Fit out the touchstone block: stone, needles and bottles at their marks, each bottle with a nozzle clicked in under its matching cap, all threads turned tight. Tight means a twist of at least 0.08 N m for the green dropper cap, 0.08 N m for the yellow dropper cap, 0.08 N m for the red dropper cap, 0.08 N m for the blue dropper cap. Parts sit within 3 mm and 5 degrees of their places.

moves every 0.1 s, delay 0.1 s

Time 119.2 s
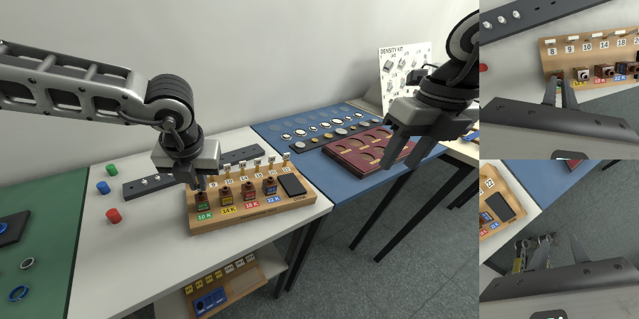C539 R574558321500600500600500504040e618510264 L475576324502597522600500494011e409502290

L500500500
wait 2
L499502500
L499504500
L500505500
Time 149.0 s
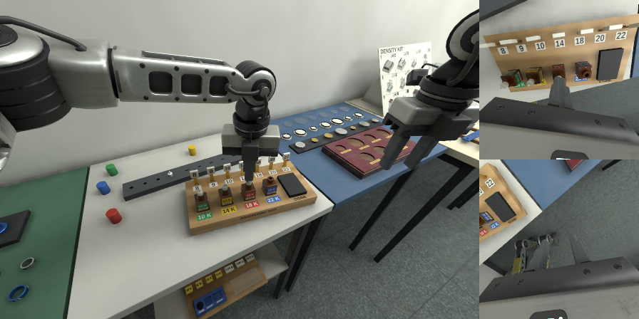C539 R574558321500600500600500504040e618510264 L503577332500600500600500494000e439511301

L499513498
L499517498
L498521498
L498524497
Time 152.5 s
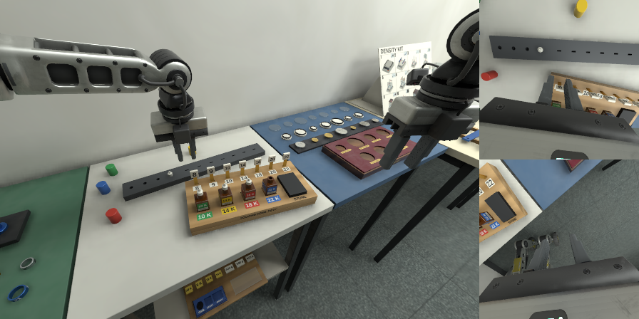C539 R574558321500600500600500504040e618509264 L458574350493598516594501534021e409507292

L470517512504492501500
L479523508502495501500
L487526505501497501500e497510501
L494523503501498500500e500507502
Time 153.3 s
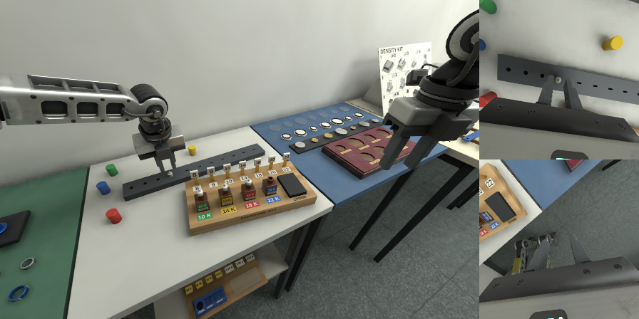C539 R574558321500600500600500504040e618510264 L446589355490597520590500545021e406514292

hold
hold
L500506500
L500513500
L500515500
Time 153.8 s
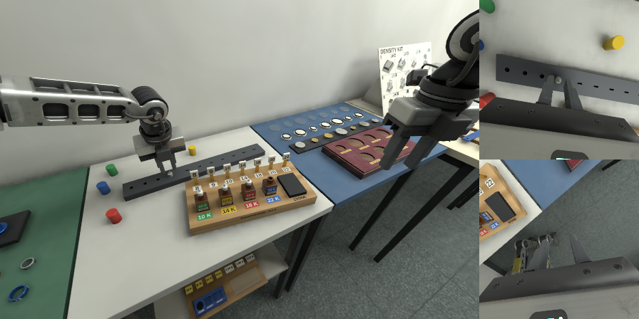C539 R574558321500600500600500504040e618510264 L446592355490597520590500544021e406515293

L500512500
L500507500
hold
hold
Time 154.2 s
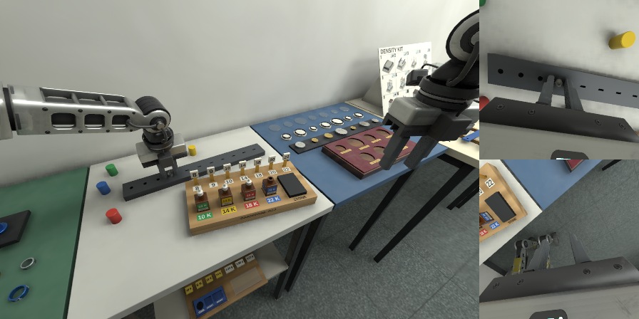C539 R574558321500600500600500504040e618510264 L446595355490597520590500545021e406517293

L500500500500500500479
hold
hold
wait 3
L500490500
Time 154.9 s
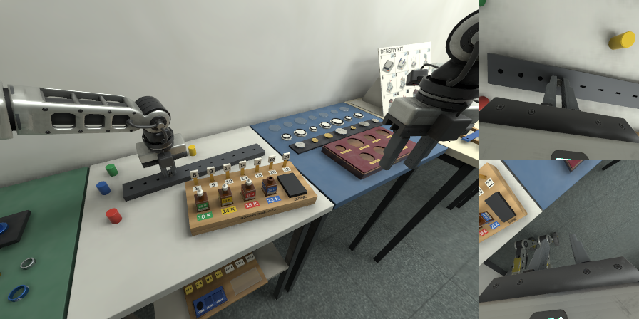C539 R574558321500600500600500504040e618510264 L446595355490597520590500544011e406517293

L500479500
L503469499
L507464498500501500500
L514465496500503500500
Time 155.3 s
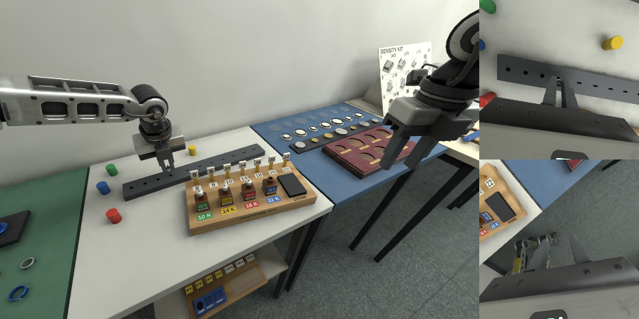C539 R574558321500600500600500504040e618510264 L447585355490597521590500544011e406511292

L523472494500505500500
L533483492500507501500
L541491490499509500500e521490507
L546496488499510500500
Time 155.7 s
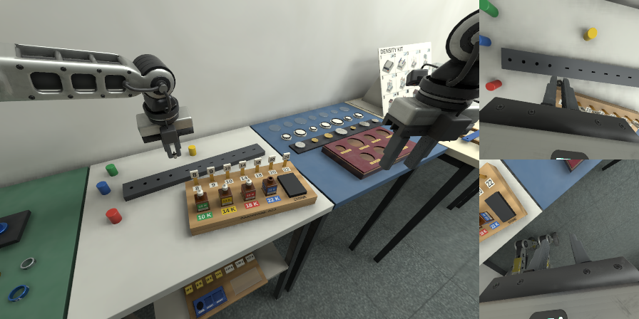C539 R574558321500600500600500504040e618510264 L458575352492597521593500536011e412506293

L549499487500510500500
L550500487500511500500
L550500487500511499500
L550500487500510499500
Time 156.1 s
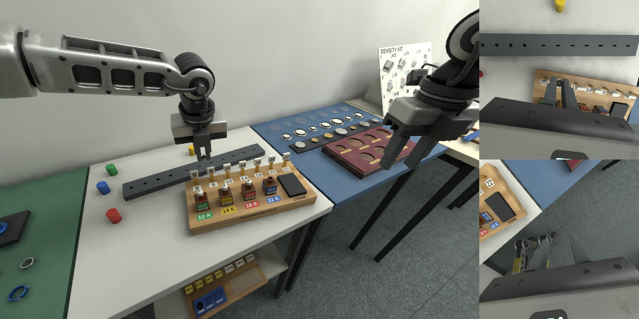C539 R574558321500600500600500504040e618510264 L480574347495597522598500521011e424505297

L550500487500510500500
L550500487500511500500
L549500487500511499500
L546500488500510499500
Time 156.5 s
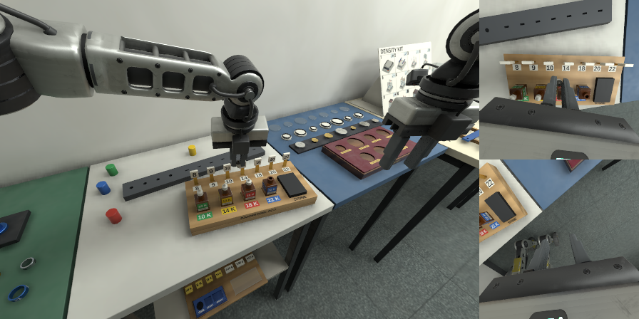C539 R574558321500600500600500504040e618510264 L502574341499598522600500504011e440506300

L540502489501508500500
L525506493501505500500
L511509497
L503507500500501499500
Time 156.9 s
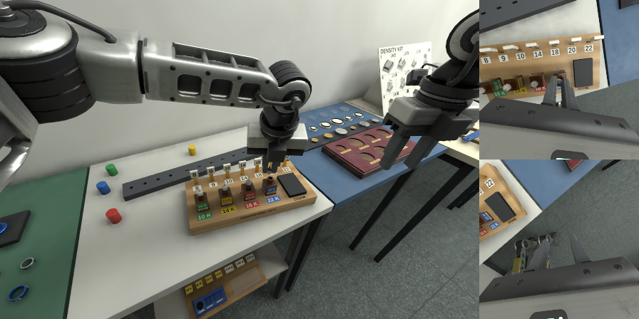C539 R574558321500600500600500504040e618510264 L516575337501597523600500494011e449509300

hold
hold
hold
hold
L500502500
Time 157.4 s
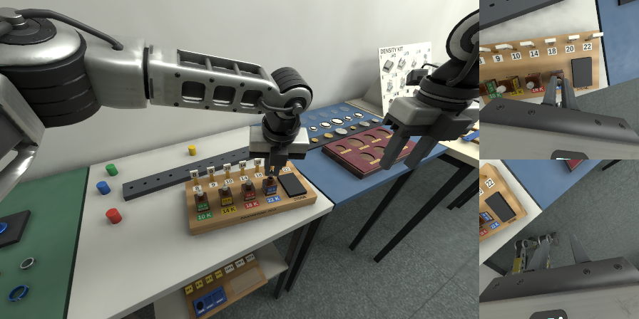C539 R574558321500600500600500504040e618510264 L517577337502597523600499494011e449509300

L500504499
L500505499
L500505500
L499505500
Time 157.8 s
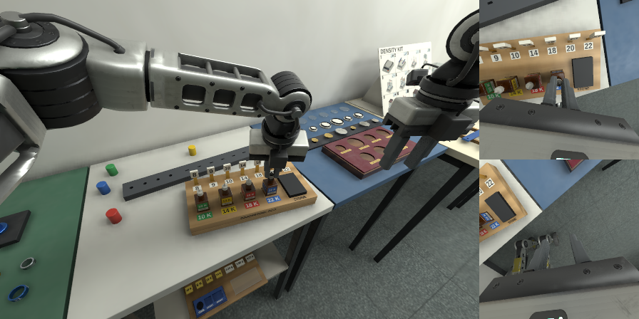C539 R574558321500600500600500504040e618510264 L517578337502597523600499494011e449510301

L499507500
L499509500
L499510500499500501500
L499510500
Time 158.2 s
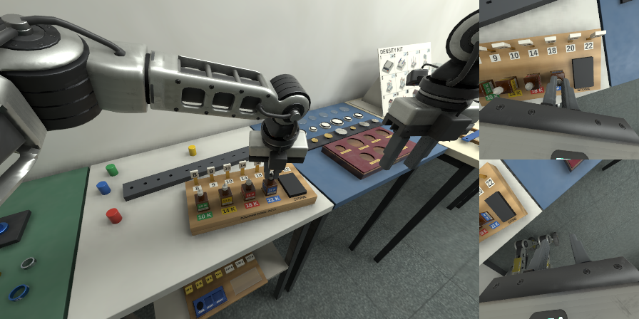C539 R574558321500600500600500504040e618510265 L517579337502597523600499494011e449510301

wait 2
L499505500
L499501500499500501510
L499500500
hold
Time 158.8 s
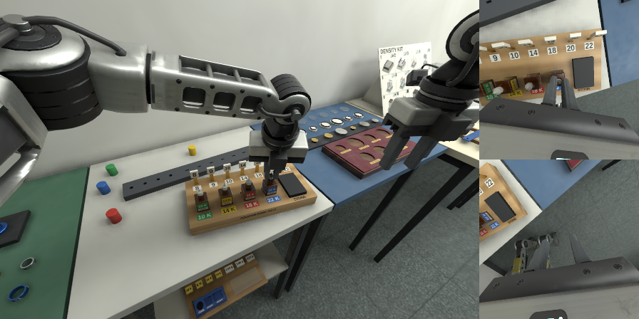C539 R574558321500600500600500504040e618510264 L517579336501597523600500494021e449510301

hold
L500499500499500500500
L500498500494500500500
L501496500488500501500
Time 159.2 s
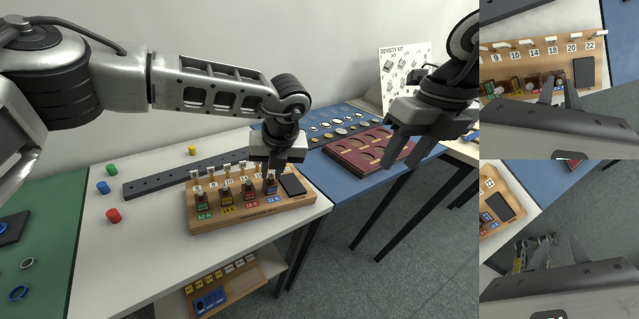C539 R574558321500600500600500504040e618510264 L517579336501598521600500494021e450511301

L500495500486500501500
L501495499486500501500
L500497499491500501500
hold
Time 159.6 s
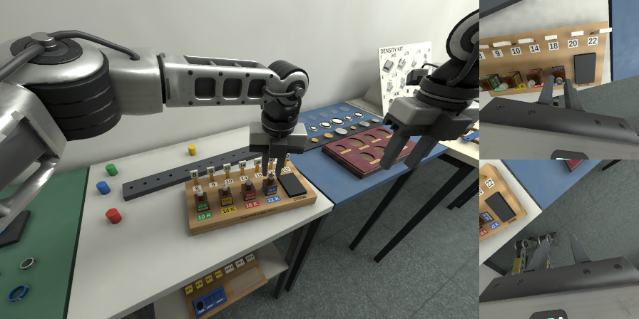C539 R574558321500600500600500504040e618510264 L517577336500600501600500494021e454514301

hold
hold
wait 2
L500500500500500500479
hold
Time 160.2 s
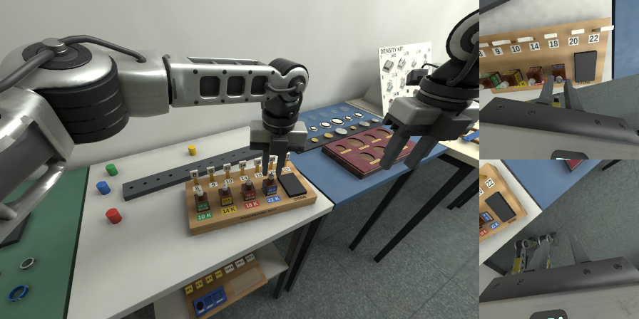C539 R574558321500600500600500504040e618510264 L517577336500600500600500494020e454514301

hold
hold
L500501500
L500504499
L500508499
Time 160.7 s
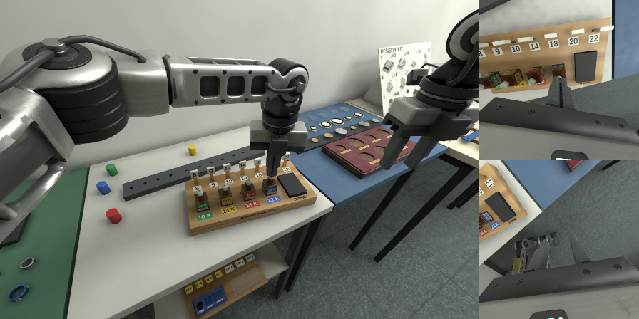C539 R574558321500600500600500504040e618510264 L517577336500600500600500494002e454515301

L499511499500500500500
L499515498
L499518498
L499519498
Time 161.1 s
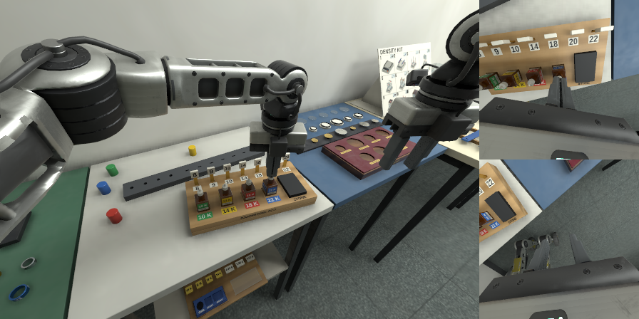C539 R574558321500600500600500504040e618510265 L517578336501600501600499494002e454515301

hold
hold
L499513498
L499507499
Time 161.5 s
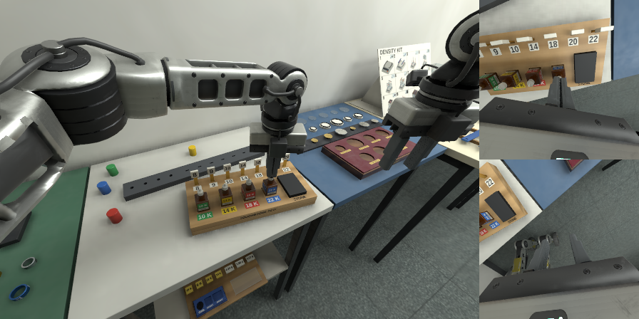C539 R574558321500600500600500504040e618510265 L517577337501600502600499494002e454515302

L500502499
L500497499
L500496499
L500498500
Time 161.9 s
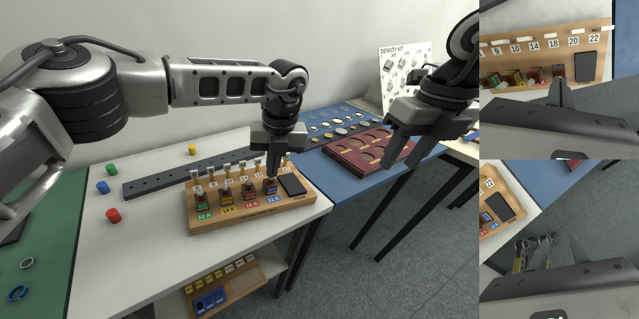C539 R574558321500600500600500504040e618510264 L517576336500600500600500494002e454514301

L500501500
L500503500
L500503500
L500501500500500500519
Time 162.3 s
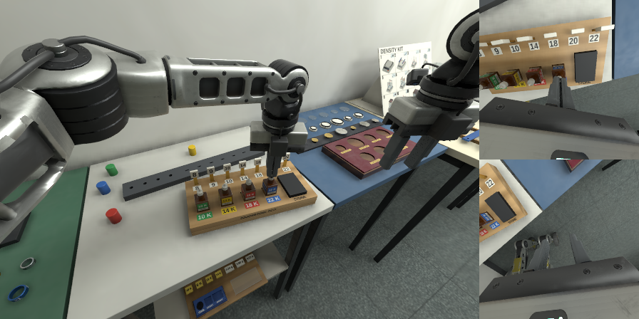C539 R574558321500600500600500504040e618510264 L517577336500600500600500494002e454515301

hold
hold
hold
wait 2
L498493501
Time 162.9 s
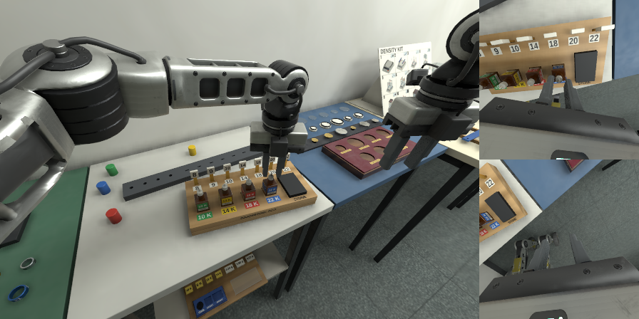C539 R574558321500600500600500504040e618510264 L517577336500600500600500494021e454515301

L494485502500501500513
L482485504500504500500
L468491506500507500500
L457496509500509500500
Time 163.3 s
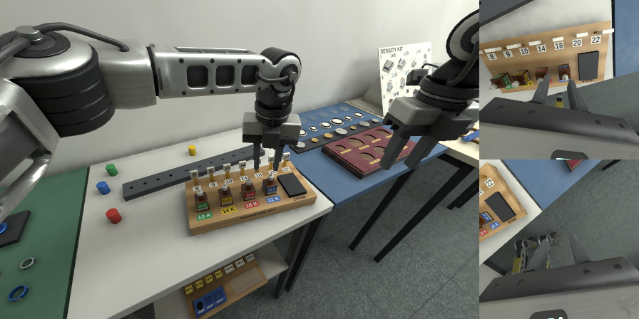C539 R574558321500600500600500504040e618510264 L509572338500600500599500488034e447512301

L452500510500510500500e460496499
L451502511500510500500e461497497
L451502511500511500500
L450502511500511500500
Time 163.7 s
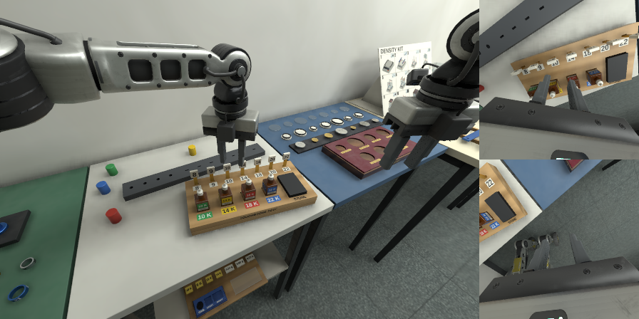C539 R574558321500600500600500504040e618510264 L488572342500600501596500472034e429511300

L450503510499510500500
L450503510499510500500
L450502511500511501500
L450501511500511501500
